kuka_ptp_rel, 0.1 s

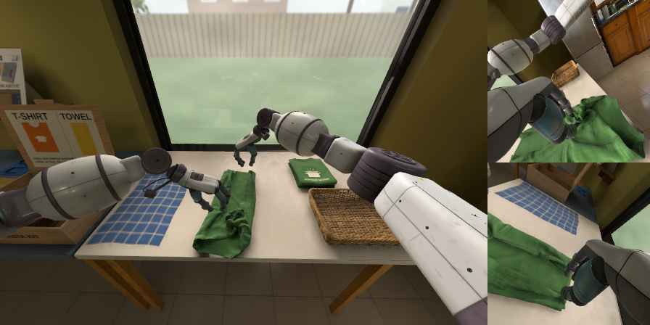R joints 108 19 -77 55 98 -69 -46, 918 -15 100, -2 -10 -99, 23 97 -10, 24, tips 21 36 153, 30 80 155, 6 81 154. L joints 95 57 -75 110 113 -51 -50, 630 102 106, 1 -25 -97, -3 97 -25, 25, tips 21 -35 153, 30 -80 154, 6 -81 154. Torso joints 412. Base. Head 0 35. Camera 232 -1 580, 82 0 -57, 0 -100 0

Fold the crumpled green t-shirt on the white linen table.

R: PTP_REL {A1 -0.01, A2 0.15, A3 0.02, A4 0.26, A5 -0.06, A6 0.11, A7 0.03}
R: GRIP(24.2)
L: PTP_REL {A1 0.05, A2 -0.02, A3 -0.03, A4 0.09, A5 -0.11, A6 0.03, A7 0.15}
L: GRIP(24.9)
